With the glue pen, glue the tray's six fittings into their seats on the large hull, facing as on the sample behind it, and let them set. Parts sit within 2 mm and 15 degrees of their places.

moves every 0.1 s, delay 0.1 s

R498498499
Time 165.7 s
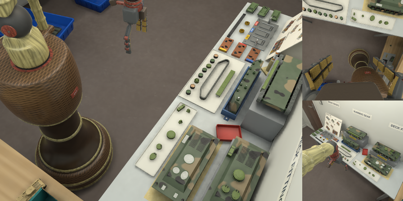C554 R485686460499600500467500406132e397560462

B502500500
B506500500
R500499499 B511500500
B517500500
B523500500
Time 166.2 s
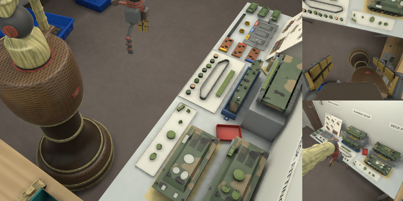C554 R489685458499600500467500406132e402560461

B528500500
B533500500
B536500500
B538500500
B540500500
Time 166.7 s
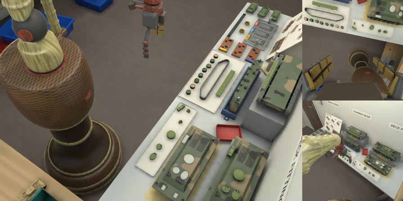C554 R506686452499600500467500406132e419560455

B542500500
B542500500
B541500500
B540500500
B537500500
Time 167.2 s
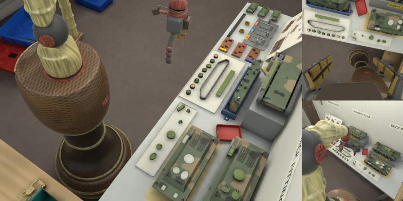C554 R528686445499600500467500406132e439560447

B534500500
B530500500
B526500500
B520500500
B515500500
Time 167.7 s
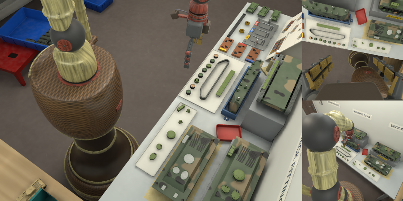C554 R543686440499600500467500406132e454560442

B509500500
hold
hold
hold
hold
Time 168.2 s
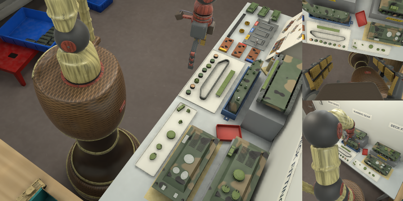C554 R544685439499600500467500406132e456560441

hold
B500501500
B502507500
B506518500
B511530500
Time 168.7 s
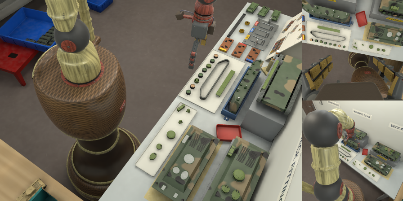C554 R545685441500600501467501406132e459560444

B514541500
B516549500
B519555500
B520559500
B520561500
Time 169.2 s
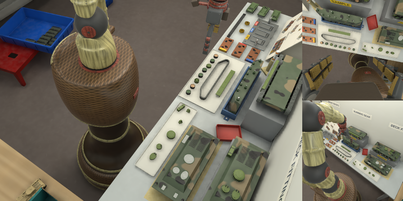C554 R564686465499600500467500406132e476560467

B520559500
B519555500
B516548500
B513540500
B510529500
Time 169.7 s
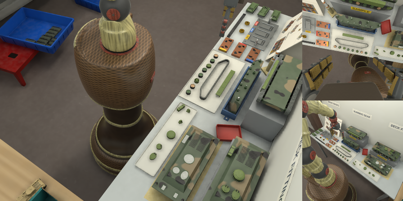C554 R582686488499600500467500406132e494560490

B506518500
hold
hold
hold
hold
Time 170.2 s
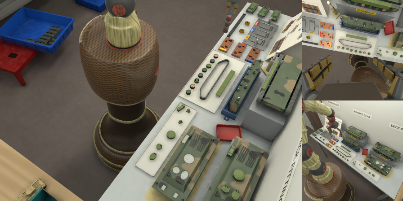C554 R584685491499600501467500406132e497560494

hold
hold
hold
hold
R505501499500503499460
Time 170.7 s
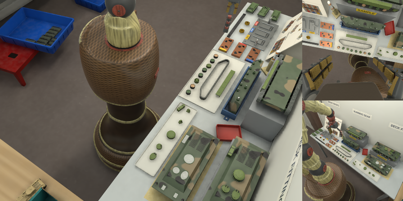C554 R585686492499600500467500406132e497560494

R515505501500507499460
R530512503500513500460
R542517504500519500500
R548520505500523499500
R549520505500525498500
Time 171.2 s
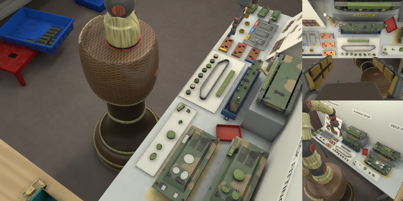C554 R603693494499600500442499419126e516567494

R549519504500525498460
R549519504500525498460
R549520504500525498460
R550521505500525498460
R550522505500525498460
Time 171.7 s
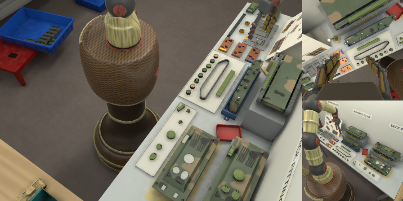C554 R631705497499600500411499455082e541583496

R549523504500525498460
R548524504501525498463
R545524504501524498500
R536523502500521498500
R524520501500516498500
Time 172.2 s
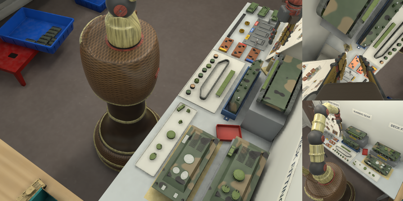C554 R656720499499600500400499498036e561605497

R511513501500509498500
R503507500500504498500
R499503499
R499502499
hold
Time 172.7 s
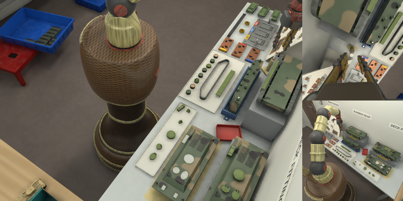C554 R660725500500600500400500507036e564610497

hold
hold
R498497499500500500500
hold
hold
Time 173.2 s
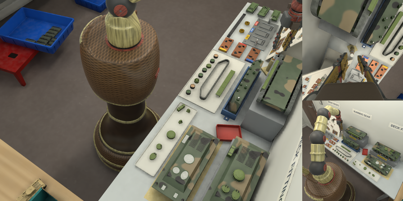C554 R660725500500600500400500507036e564610497

hold
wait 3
R499505498
R500512497
R500520497
R499524498
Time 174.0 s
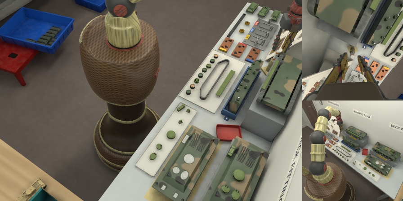C554 R661730499500600500400500507036e566614497

R498523499
R498516500
R497510500
R498505499
hold
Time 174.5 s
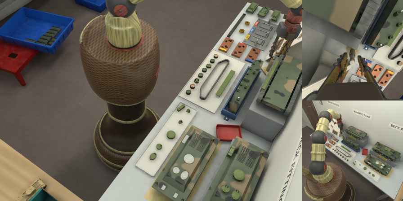C554 R660740499500600500400500507036e568619497

hold
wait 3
R497496500
hold
hold
R498498499
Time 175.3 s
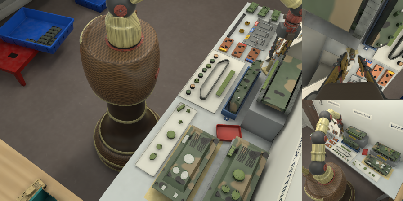C554 R660739499500600500400500507036e568618497

hold
R499498499500500500477
hold
hold
hold
hold
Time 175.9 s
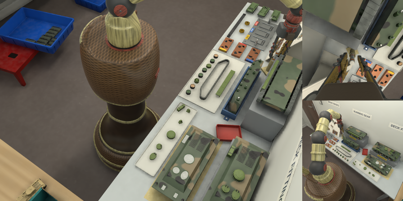C554 R660739499500600500400500507034e568618497

hold
hold
hold
hold
R498493499
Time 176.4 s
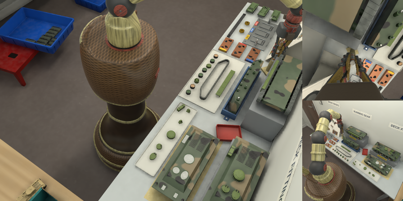C554 R660739499500600500400500507014e568618497

R498485499
R498471499
R498457500
R495447498
R489445496
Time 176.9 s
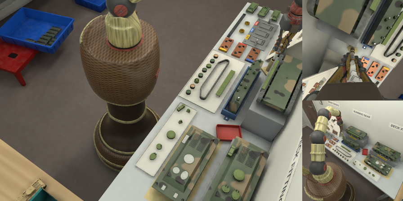C554 R660723499501600500400501507014e563608497

R479449492
R469454488
R462459484
R458463482
R456467479
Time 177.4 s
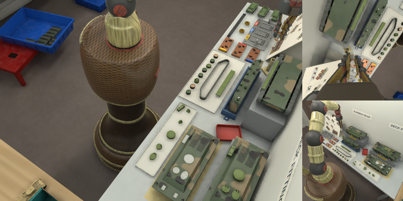C554 R643699492501600500400501507014e546587493

R456470477
R456473475
R456475472
R455477471
R455479469
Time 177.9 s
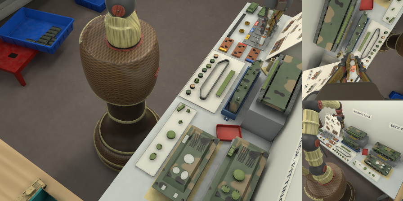C554 R620685478501600500400501507014e524571488

R455481467
R455483466
R456485464
R457487463
R458490461
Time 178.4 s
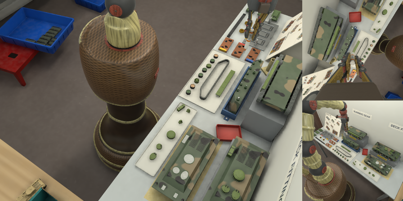C554 R597677460501600500400501507014e504562485

R459492460
R460494458
R461496457
R462499456
R463501455
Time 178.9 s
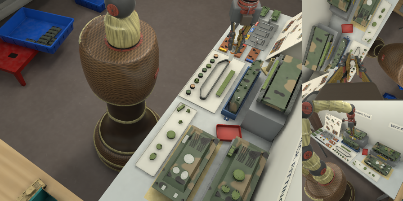C554 R576674437501600501400501507014e492559481

R464503454
R466505453
R468508452
R470511452
R471514452
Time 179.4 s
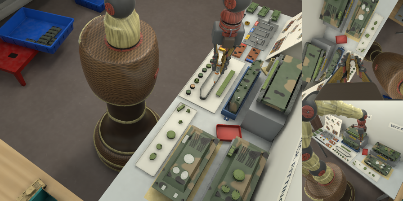C554 R559678412501600501400501507014e490560474

R473516452
R475519453499500501500
R477522453
R479525454
R481528455
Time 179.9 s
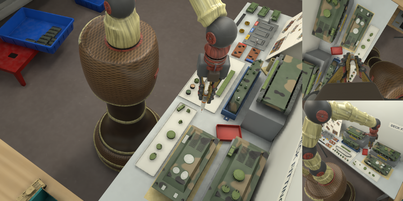C554 R547689386501600501400501507014e494566458

R483532457
R485536460
R488540464
R491543470
R494540479
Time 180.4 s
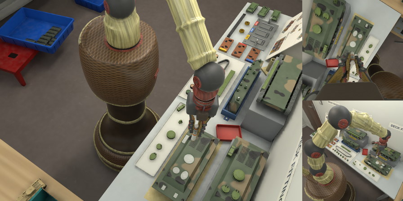C554 R540710365501600501400501507014e499578438

R497532489
R498521496
R499513500
R499507501
R499504501
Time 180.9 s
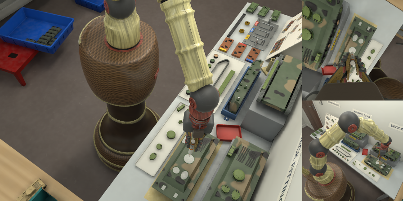C554 R539721361501600500400500507014e501584432

hold
hold
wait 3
R500499503
hold
R500498503
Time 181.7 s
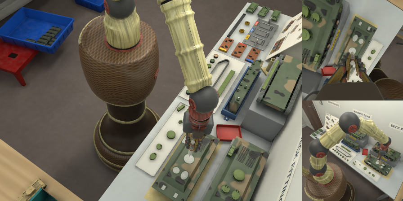C554 R539722362501600500400501507014e501584432

R500498502
hold
hold
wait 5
R499501501
R498505500
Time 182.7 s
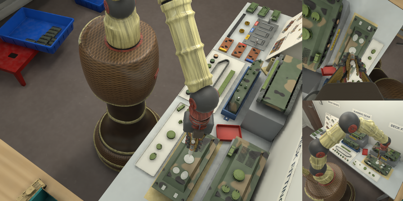C554 R540722362501600500400501507014e501585432

R498507500
R499506500
hold
hold
R497494500
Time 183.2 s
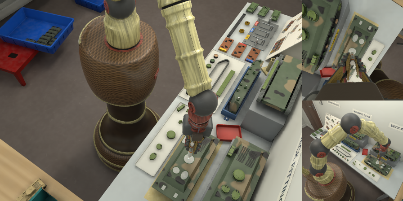C554 R539726361501600500400501507014e502586430

R494491497
R485490489
R478492481
R474497478
R475503479
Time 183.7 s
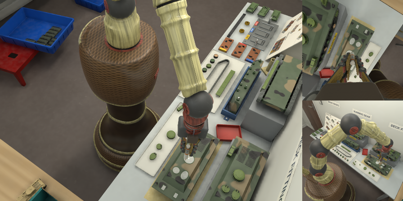C554 R532722355501600500400501507014e497586427

R482506487
R491505494
R497503500
R500499501
R502493500
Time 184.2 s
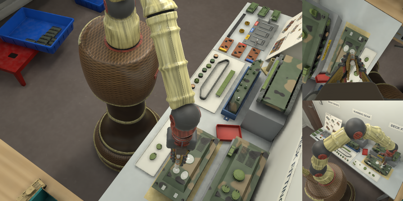C554 R526726349501600500400501507014e496589424

R504489498
R513491492
R520497488
R517504490500500501500
R508507495
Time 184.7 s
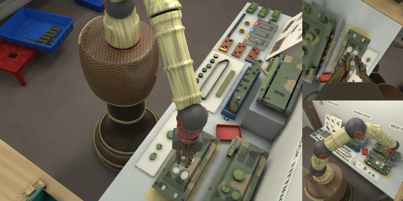C554 R532723345500600500400500507014e499592422

R502504500
hold
hold
hold
R500492504
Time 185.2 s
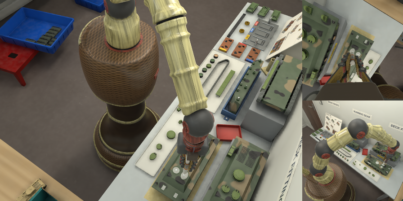C554 R533725345500600500400500507014e500593421

R502486510
R505481525
R509480541
R513480550
R516482552
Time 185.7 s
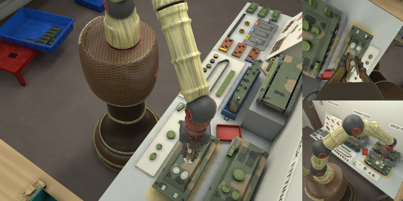C554 R537718357500600499400500507014e500582434

R517484552
R519485551
R520486551
R522487551
R524487550501500499500
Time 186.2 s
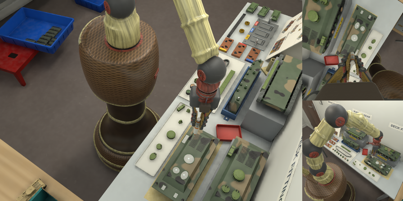C554 R547710385500600499400500507014e500572452

R525487550
R526488549
R528489549
R530489548
R531489547
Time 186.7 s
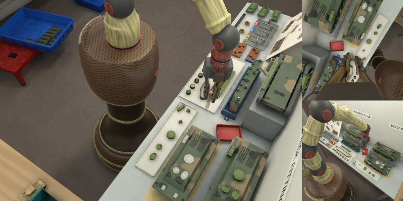C554 R561705411500600499400500507014e502567466

R532490547
R532491546
R534491545
R535492544
R537493542
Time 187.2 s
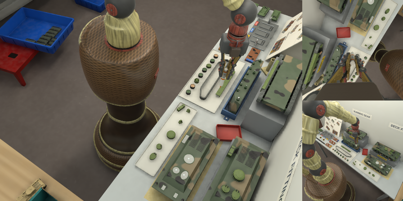C554 R579700436500600499400500507014e507567476

R538494542
R538494541
R539495540
R541495539
R541497537
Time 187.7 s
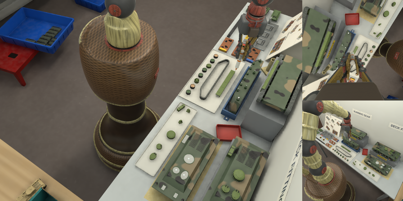C554 R600698459499600499400499507014e518570482

R542499536
R543500535
R544501534
R545503533
R545505531
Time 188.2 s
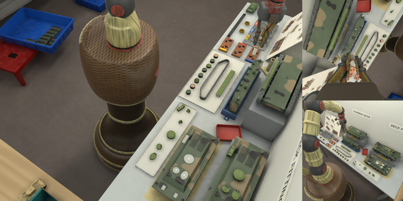C554 R624698479499600499400499507014e534579489

R545508530
R546512528
R545516525
R543523522
R538531518
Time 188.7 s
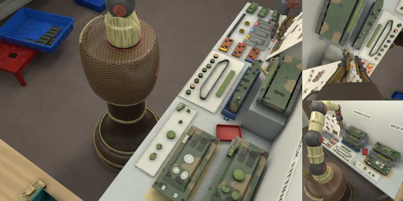C554 R649705495499600499400499507014e554597495

R527540512
R515546506
R505546501
R500543499
R498535498
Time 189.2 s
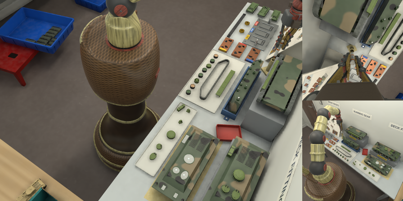C554 R660728500499600500400499507014e565614497

R498526499
R498516499
R498509499
R498503499
hold
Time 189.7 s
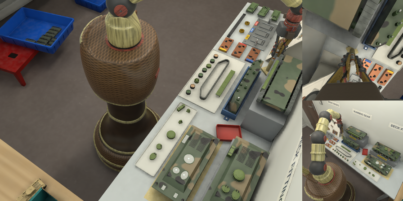C554 R660739500500600500400500507014e567619497

hold
R498499499500500500538
hold
hold
hold
hold
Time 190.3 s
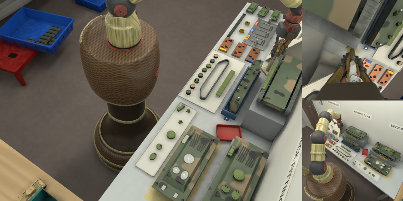C554 R660740500500600500400500507021e567619497

hold
hold
hold
hold
hold
